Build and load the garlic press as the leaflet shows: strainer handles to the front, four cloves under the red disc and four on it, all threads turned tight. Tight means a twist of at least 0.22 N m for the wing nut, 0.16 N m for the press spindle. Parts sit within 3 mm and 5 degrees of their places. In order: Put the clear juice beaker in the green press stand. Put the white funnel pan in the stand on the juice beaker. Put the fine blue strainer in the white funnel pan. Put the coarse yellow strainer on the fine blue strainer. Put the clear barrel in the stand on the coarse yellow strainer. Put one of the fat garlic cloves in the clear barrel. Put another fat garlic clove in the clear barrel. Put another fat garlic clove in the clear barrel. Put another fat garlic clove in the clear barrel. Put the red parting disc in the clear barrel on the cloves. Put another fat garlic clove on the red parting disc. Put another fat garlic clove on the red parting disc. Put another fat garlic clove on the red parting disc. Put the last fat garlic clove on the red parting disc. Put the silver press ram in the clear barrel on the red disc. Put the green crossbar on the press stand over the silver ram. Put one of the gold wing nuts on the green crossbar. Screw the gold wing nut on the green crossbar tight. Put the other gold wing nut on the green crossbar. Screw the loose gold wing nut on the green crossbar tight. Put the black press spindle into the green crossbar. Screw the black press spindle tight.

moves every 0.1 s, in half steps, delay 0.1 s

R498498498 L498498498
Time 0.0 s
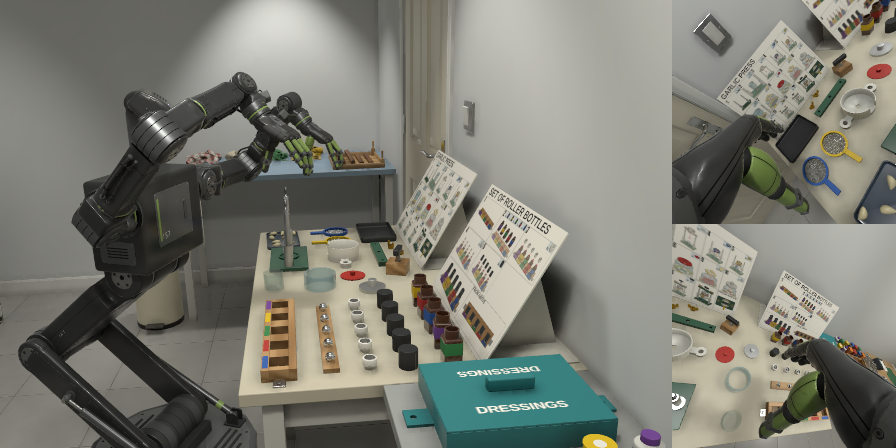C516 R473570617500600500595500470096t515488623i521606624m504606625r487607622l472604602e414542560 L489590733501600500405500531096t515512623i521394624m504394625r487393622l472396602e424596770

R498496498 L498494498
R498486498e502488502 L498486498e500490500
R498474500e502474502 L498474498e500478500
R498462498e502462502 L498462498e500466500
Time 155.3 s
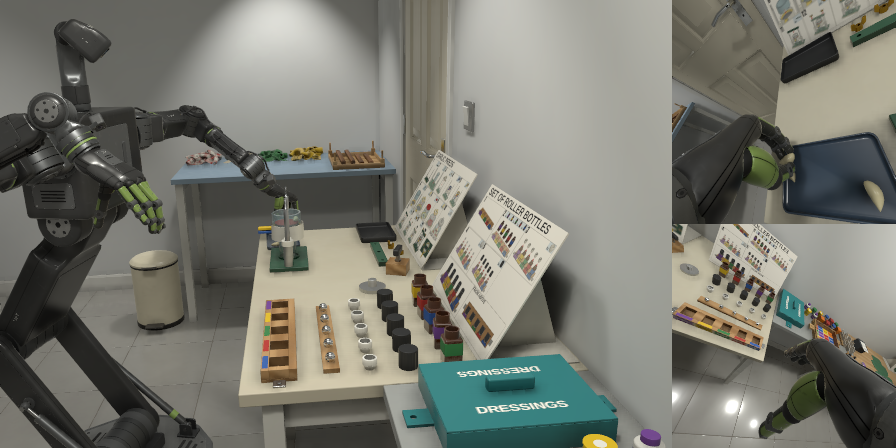C516 R411572507500600500598500483096t515488623i521606624m504606625r487607622l472604602e321555495 L462632730500600500413500450009t515465624i524440625m507441625r491460558l479460553e380554757

L503384482500514500500r499499499l500499499
L506388462498530500500
L507396442498548500500
L508410422500566500500r500499499
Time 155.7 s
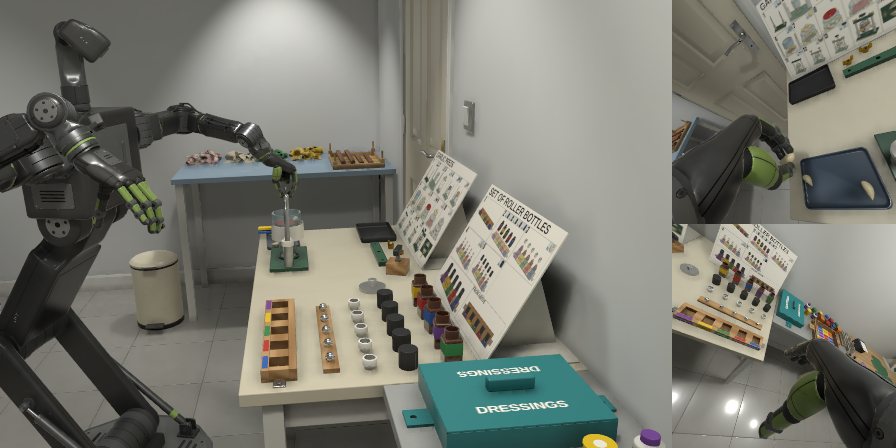C516 R411572507500600500598500483096t515488623i521606624m504606625r487607622l472604602e321555495 L462608725500600500408500461009t515465624i524440625m507441625r490459557l478459552e374553758

L510426408500578500500
L511442403498582500500
L511452403498582500500
Re500500498 L509458402498582498500e553480484
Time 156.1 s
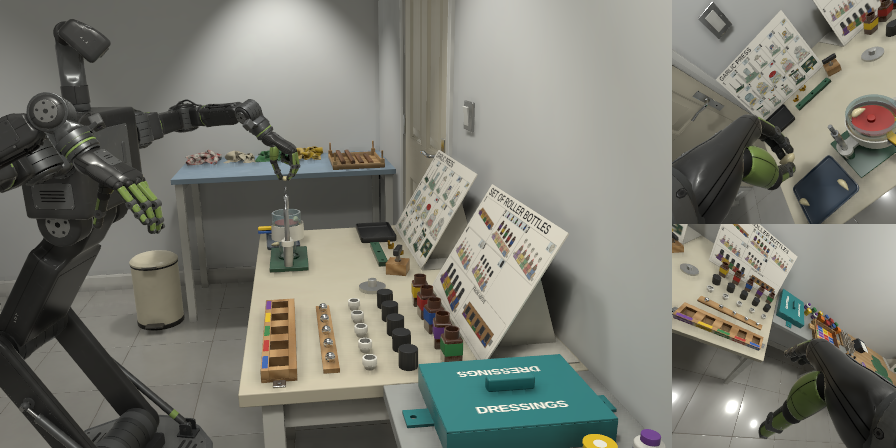C516 R411572507500600500598500483096t515488623i521606624m504606625r487607622l472604602e321555495 L463591707500600500401500515009t515465624i524440625m507441625r490458556l478458551e378551757

L509466404498582498500e558472477
L510486406498582498500
L508512410498576500500
L504550432498558500500
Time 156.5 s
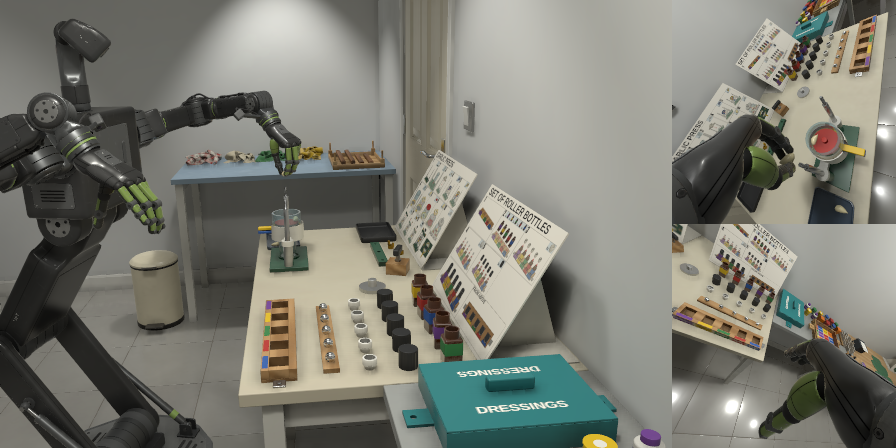C516 R411572507500600500598500483096t515488623i521606624m504606625r487607622l472604602e321556495 L465585686501600501428500570009t515465624i524440625m507441625r490458556l478458551e391546753

L502576460500538500500
L500576484500518500500
L499560496
L496534501
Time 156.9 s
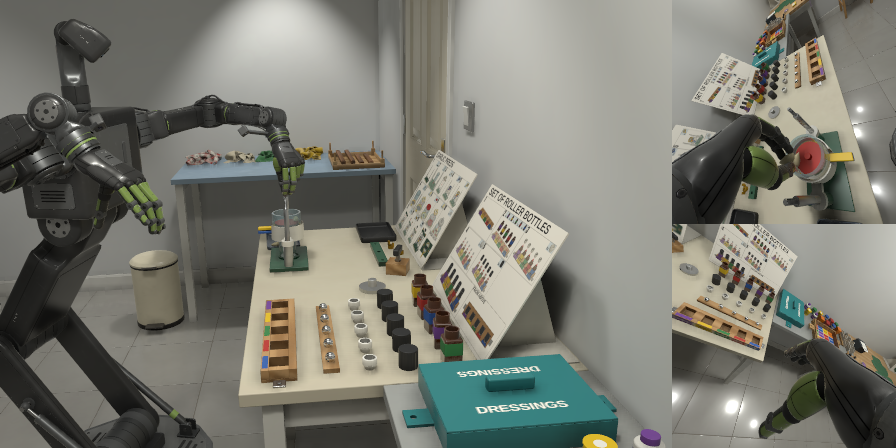C516 R411572507500600500598500483096t515488623i521606624m504606625r487607622l472604602e321556495 L466598675500600501454499589009t515465624i524440625m507441625r490458556l478458551e401548748

hold
hold
hold
hold
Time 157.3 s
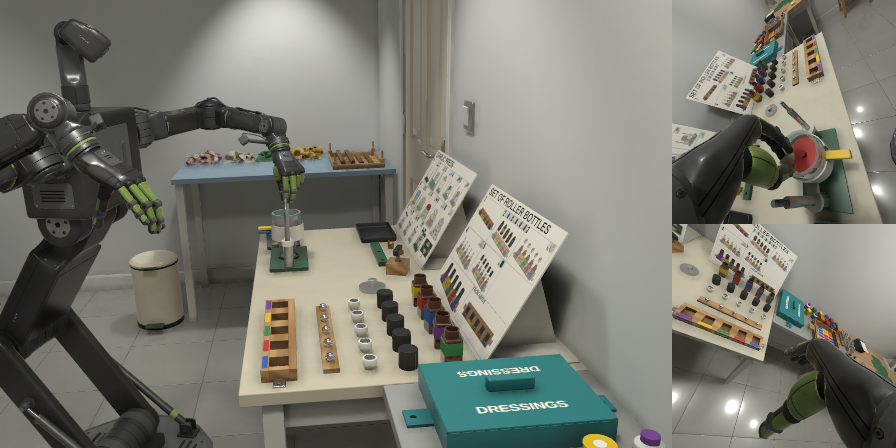C516 R411572507500600500598500483096t515488623i521606624m504606625r487607622l472604602e321556495 L466602675500600500454500589009t515465624i524440625m507441625r490458556l478458551e401549748

hold
L498498502
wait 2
L495506503500516498500
L495512505500528498500
L495518503498528500500
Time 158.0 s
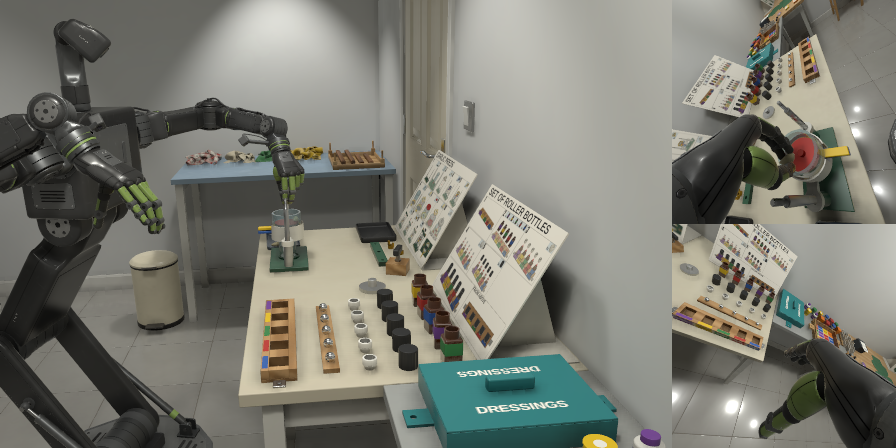C516 R411572507500600500598500483096t515488623i521606624m504606625r487607622l472604602e321556495 L465603675501600500461500592009t515465624i524440625m507441625r490458556l478458551e401549748

L495520503500520500500t501493498i500504499m499503499r500499499
L498512502500510500500t500498500i500501500m500501500r500499500
L498504502t500501500i500499500m500499500r500501500
Lt500503500i500497500m500497500r500501500
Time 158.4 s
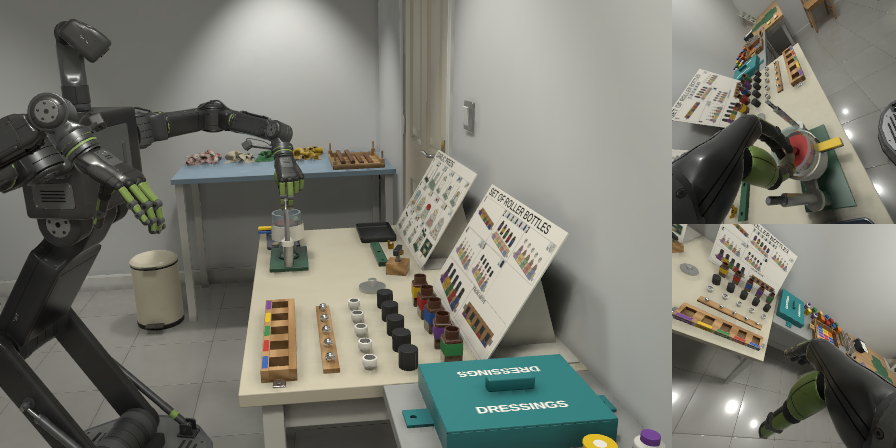C516 R411572507500600500598500483096t515488623i521606624m504606625r487607622l472604602e321556495 L465607676500600500472500596011t515466624i524440625m506441625r490457556l478458551e402551747

Lt500503500i500496500m500496500
Lm500497500
Lt500502500i500499500m500498500r500501504l500501503
Lt500502500m500499500
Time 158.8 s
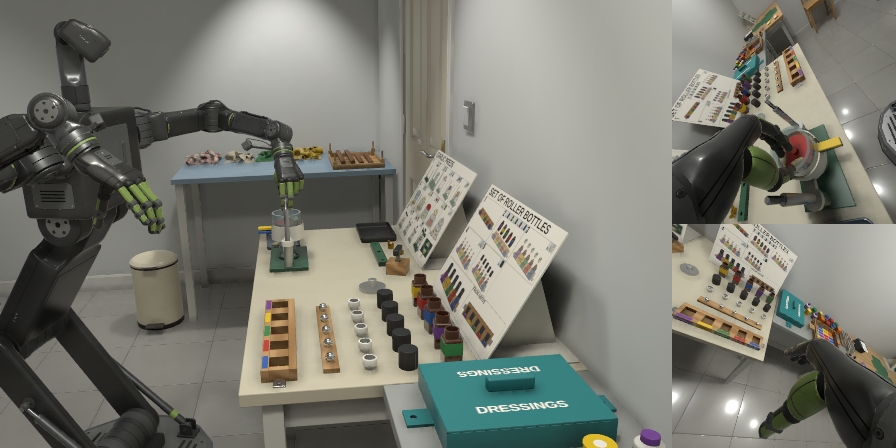C516 R411572507500600500598500483096t515488623i521606624m504606625r487607622l472604602e321556495 L465607676500600500472500596017t515469624i524436625m506437625r490458556l478458551e402551747

L500492500m500499500r500501507l501503504
L500466500l501502503
L498436502r500500504l501501503e496480501
L498410516500496500500r500500502l500500502e487472506
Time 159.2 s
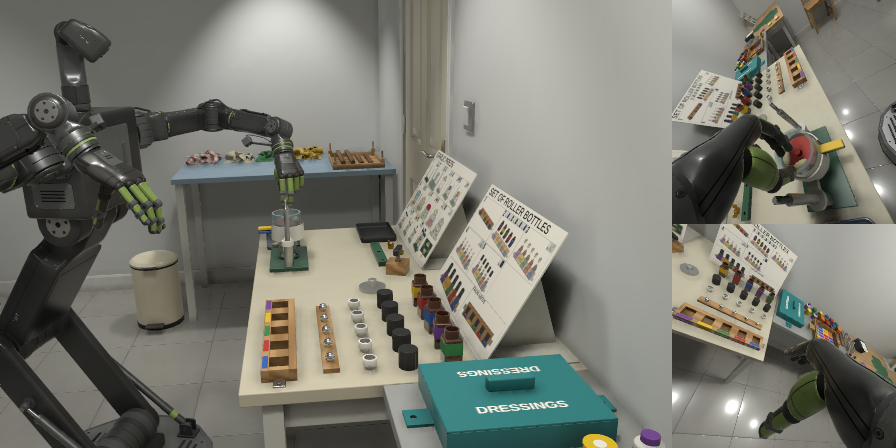C516 R411572507500600500598500483096t515488623i521606624m504606625r487607622l472604602e321556495 L465602676501600500472500596019t515470624i524436625m506436625r490460563l479461556e402550747

L497400536500492502500t500503500i500497500m500497500r500500502l500500502
L493424572500482502500l500500502
L490462608500472500500
L489506628500466500500
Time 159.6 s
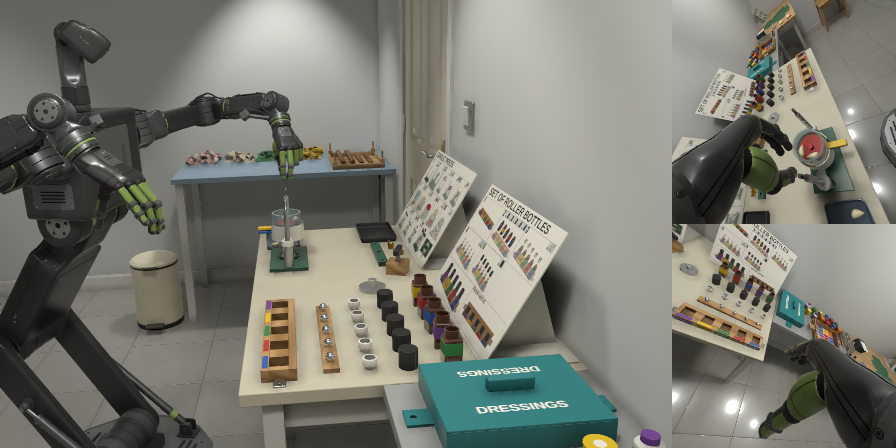C516 R411572507500600501598500483096t515488623i521606624m504606625r487607622l472604602e322556495 L464585687500600500462500593024t515473624i524434625m506433625r490460566l479461559e397546750

L490532632500466500500
L490546632502466500500
L489550628502466500500
L489562614502470500500
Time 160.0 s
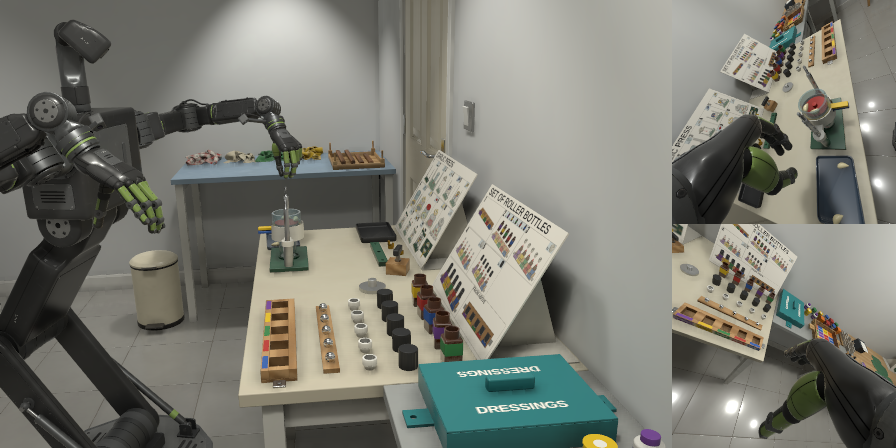C516 R411572507500600500598500483096t515488623i521606624m504606625r487607622l472604602e321556495 L462592715500600500440501580025t515473624i524433625m506433625r490460566l479461559e380551757

L491576598502474500500
L493586574502480500500
L494590550502488500500
L498592528502494500500
